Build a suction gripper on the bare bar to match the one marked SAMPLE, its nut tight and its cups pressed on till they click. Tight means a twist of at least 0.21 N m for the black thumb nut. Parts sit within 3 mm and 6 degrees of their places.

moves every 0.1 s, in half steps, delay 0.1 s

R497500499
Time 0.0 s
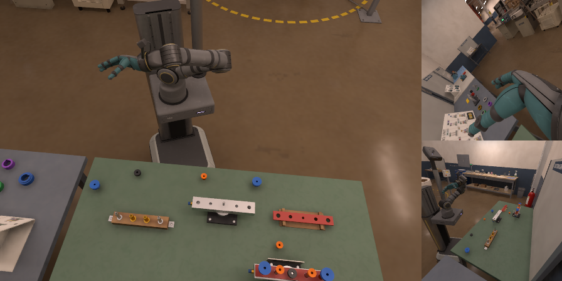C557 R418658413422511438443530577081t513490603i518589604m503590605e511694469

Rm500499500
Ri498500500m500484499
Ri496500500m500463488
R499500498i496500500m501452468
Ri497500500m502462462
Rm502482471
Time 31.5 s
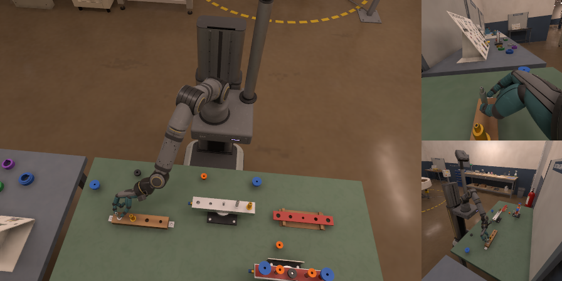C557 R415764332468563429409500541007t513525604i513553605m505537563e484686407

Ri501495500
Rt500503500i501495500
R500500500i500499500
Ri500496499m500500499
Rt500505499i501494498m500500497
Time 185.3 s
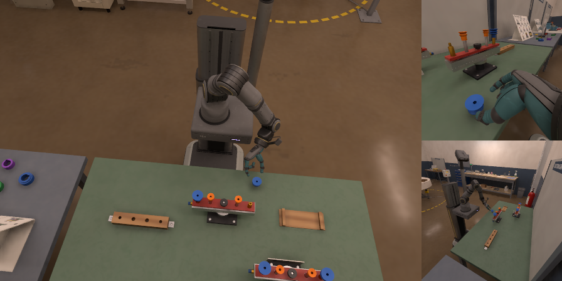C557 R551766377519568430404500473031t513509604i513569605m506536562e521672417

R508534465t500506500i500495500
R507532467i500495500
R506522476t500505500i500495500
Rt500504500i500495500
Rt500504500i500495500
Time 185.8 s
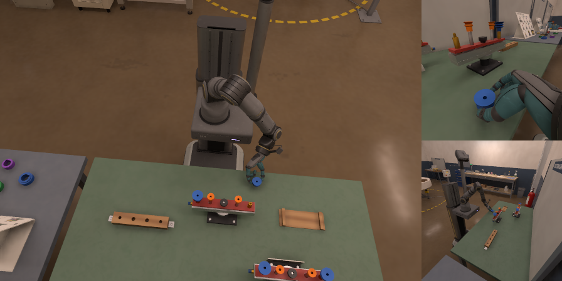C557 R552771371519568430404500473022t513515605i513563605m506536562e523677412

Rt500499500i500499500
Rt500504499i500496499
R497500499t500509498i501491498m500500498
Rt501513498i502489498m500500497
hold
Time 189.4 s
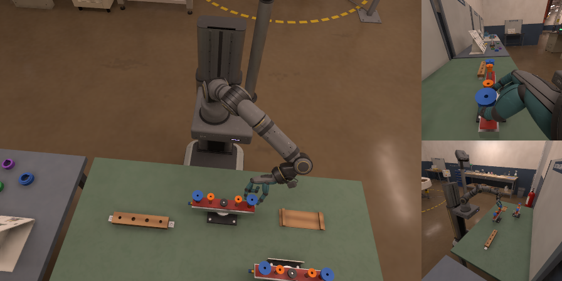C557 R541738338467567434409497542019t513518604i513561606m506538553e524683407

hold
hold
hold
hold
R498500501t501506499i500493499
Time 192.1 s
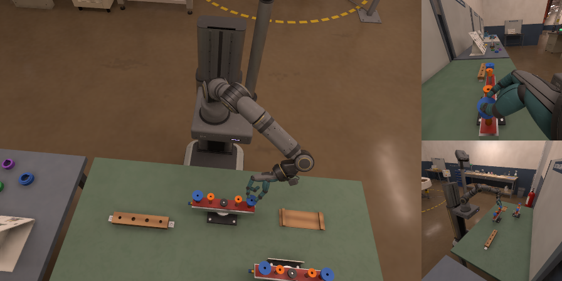C557 R541733338467567434409497542004t513527604i513552604m505537562e524681408

Ri500502501
R498502501
R498510501e495508493
R498522501
R498526501
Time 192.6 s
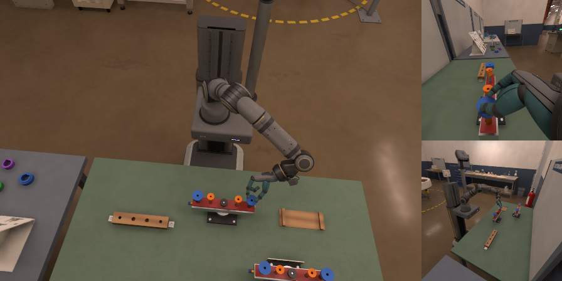C557 R541735338467567433409497542008t514525605i513555606m505537563e523682408

R498526501
R497524499t497499500
hold
Rt494499500
Rt493499500
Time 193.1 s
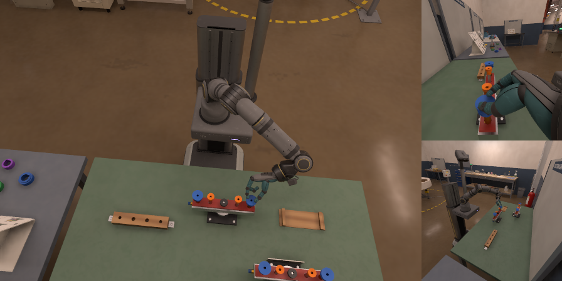C557 R541735339467566433409497542008t517524605i514554605m505537563e523683407

R498512494t492499500
R498504494t491496500i497504500
R499496496t490489499i496511499
R499492496t490481499i496519499
R499490496t491477498i497522499
R498492494t492478498i500511500
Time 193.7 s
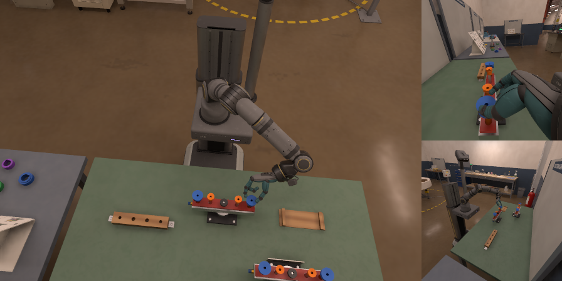C557 R541734338467567433409497542035t508507604i510572604m505537563e523682407

Rt502495500i502501501
Rt505503501
Rt506507502i501497501
hold
Ri500499500
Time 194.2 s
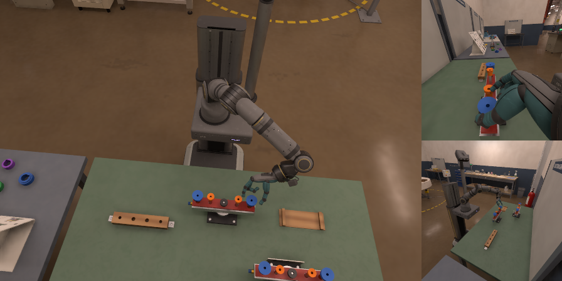C557 R540734338467567434409497542034t512507605i512571606m505537563e523682407

hold
R497512499
R497524499
R498534501
R498536501i500498500
R498528501t500503500i500496500
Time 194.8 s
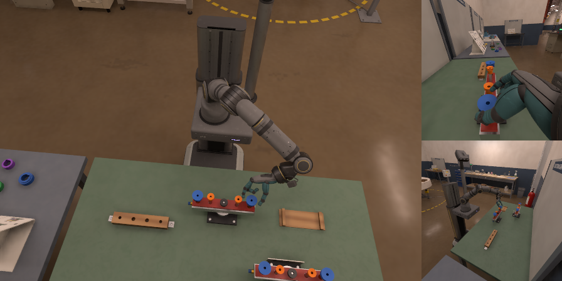C557 R540737338467567434409497542033t513508605i512570606m505537563e523684406

hold
Ri500495500
Rt500503500i500495500
Rt500504500i500495500
Ri500494500
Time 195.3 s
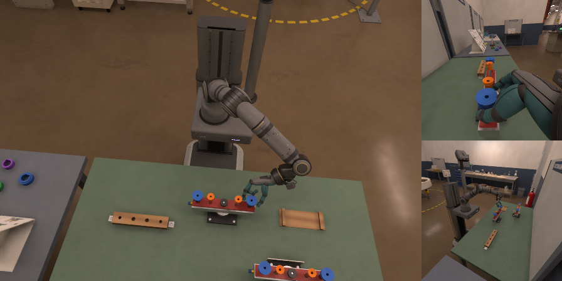C557 R540740338467567434409497542025t513512605i513563606m505537562e523684406

Rt500505500i500494500
Rt500505500i500496500
Rt500505500i500499500
R499496498t500505499i501492498
R497494499t501511497i502485496m500500497
R497492499t501516496i502480494
hold
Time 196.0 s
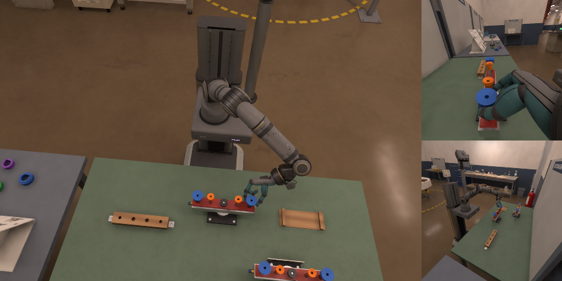C557 R540740338467567434409497542020t512516605i513560605m505537561e523684406

Rt502517496i503481495m500500497
hold
Rm500500497
hold
Rt503516497m500500497
Rt502512498i502486497m500500498
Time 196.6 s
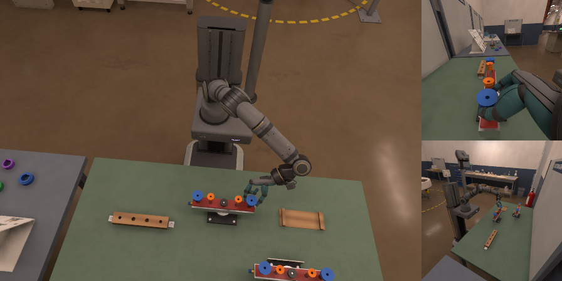C557 R540740338467567434409497542020t511516604i512560606m505537555e523684406

R499494503t501504499i501495499m500500501
Rt500499500i500501500
R500494504t500499500i500501500
R502492506t500498500i500502500
R507482519t500498500i500502500
R516466535t501495500i501507500m500500501
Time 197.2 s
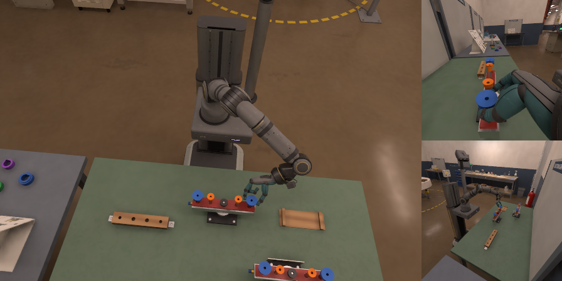C557 R541738338467567433409497542024t511514604i512563606m505537557e523684407

R521448554t501494500i501509499m500500503e505460536
R522436573t502499500i501503499m500500504e504448550
R519430593t501496500i500504500m500500504e501438564
R513428606t501493500i500506500e498432578
R508438604e495440577
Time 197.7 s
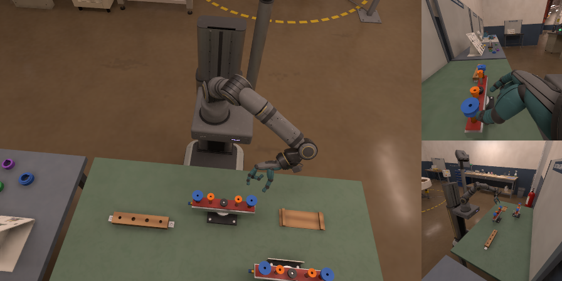C557 R545727352468567433409497541034t512508604i513572605m505536561e524674416

R503450587m500500501
R501468558t500498500
hold
hold
hold
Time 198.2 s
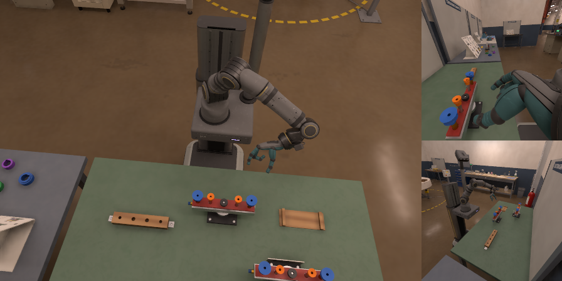C557 R546721364467567433409497542041t513503604i513576605m505536562e523668424

hold
hold
hold
hold
hold
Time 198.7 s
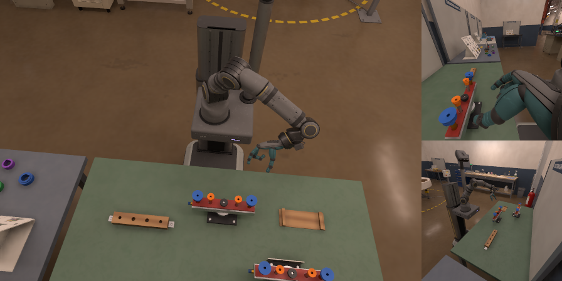C557 R546721364467567434409497542041t513503604i513576605m505536562e523668424

hold
hold
hold
hold
hold
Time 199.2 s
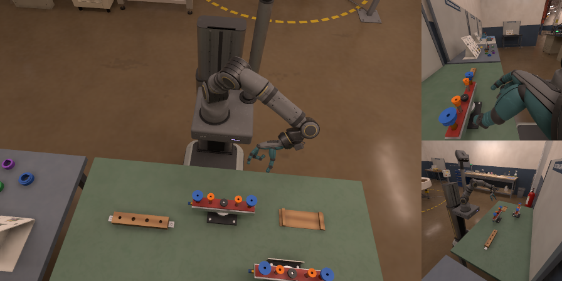C557 R546721364467567434409497542041t513503604i513576605m505536562e523668424

done
